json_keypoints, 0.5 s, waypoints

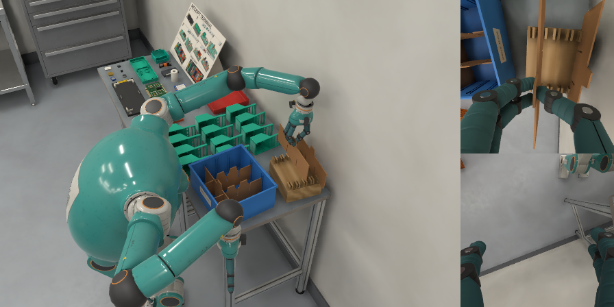R 300 -381 1042, -1 0 -100, 0 100 0, 126, tips 0 -75 146, 12 74 147, -12 74 147. L 587 141 1023, -11 -3 -99, 96 26 -12, 0, tips 0 5 144, 12 -9 145, -12 -8 146. Base. Camera 243 -1112 2201, 6 71 -70, 100 -8 0
{"right": {"points": [300.4, -381.7, 1162.3, 299.7, -454.2, 1042.0, 299.4, -308.1, 1042.7], "thumb": [0.0, -74.9, 145.6], "index": [11.5, 73.6, 146.7], "middle": [-11.5, 73.6, 146.7]}, "left": {"points": [600.7, 143.8, 1142.2, 596.7, 143.3, 1021.8, 577.6, 138.0, 1024.1], "thumb": [0.0, 5.3, 143.7], "index": [11.5, -8.6, 145.5], "middle": [-11.5, -8.2, 145.8]}, "base": [0.0, 0.0, 0.000]}

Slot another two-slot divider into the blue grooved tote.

{"right": {"points": [300.2, -381.6, 1162.3, 299.5, -454.2, 1042.0, 299.1, -308.1, 1042.6]}, "left": {"points": [409.1, 94.4, 1147.0, 405.5, 101.8, 1026.8, 387.0, 93.8, 1028.6], "thumb": [0.0, -18.0, 128.4], "index": [11.5, 10.5, 136.2], "middle": [-11.5, 12.8, 135.4]}}
